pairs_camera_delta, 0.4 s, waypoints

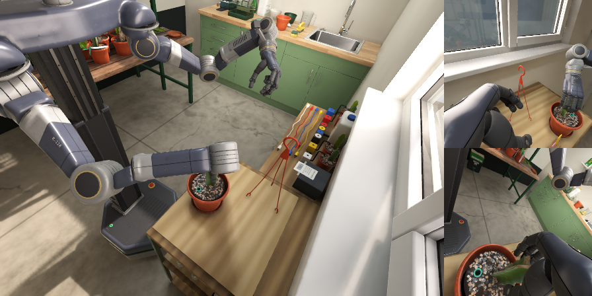R -37 76 700, -5 66 75, -15 -74 65, 50, tips 15 12 124, 23 78 125, 3 77 125, -12 70 122, -28 71 110. L 133 -221 763, -51 83 23, -63 -54 56, 48, tips 15 -15 124, 24 -76 126, 6 -79 125, -10 -40 66, -22 -39 60. Base. Camera 769, 9 -68 -73

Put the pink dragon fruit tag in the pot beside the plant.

R: position x=+7 y=-32 z=-36 rotation rx=-0.8 ry=+5.3 rz=+6.3 grip=-1 thumb thumb_x=+0 thumb_y=+3 thumb_z=+0 index index_x=-2 index_y=+1 index_z=+1 middle middle_x=+1 middle_y=+2 middle_z=+1 ring ring_x=+0 ring_y=+8 ring_z=+0 little little_x=+0 little_y=+10 little_z=-1 | L: position x=-43 y=+80 z=+33 rotation rx=-0.1 ry=-1.0 rz=-0.2 grip=-22 thumb thumb_x=+0 thumb_y=-12 thumb_z=-2 index index_x=-1 index_y=+7 index_z=-1 middle middle_x=+0 middle_y=+8 middle_z=-2 ring ring_x=+0 ring_y=-1 ring_z=-1 little little_x=+1 little_y=+0 little_z=-1 | base forward=+0 left=+0 turn_left=+0.0
